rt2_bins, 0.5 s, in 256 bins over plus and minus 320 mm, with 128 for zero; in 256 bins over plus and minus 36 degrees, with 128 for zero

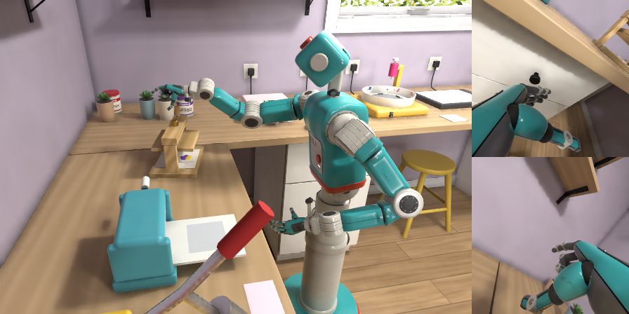R 574 -252 1016, 72 -11 -69, 63 -31 71, 47, tips 10 -8 80, 10 70 80, 4 28 49, -7 27 43, -15 26 39. L 228 102 728, 20 -96 -19, -89 -26 36, 63, tips 10 8 81, 14 -69 82, 3 -70 83, -8 -70 80, -19 -69 68. Camera 528 893 1360, -17 -88 -45, -98 19 0

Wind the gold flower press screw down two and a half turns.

0 103 152 127 131 149 128 67 128 128 128 128 128 128 128 128 128 128 128 128 128 128 128 128 128 128 128 128 128 0 128 128 128 128 128 128 128 128 128 128 128 128 128 128 128
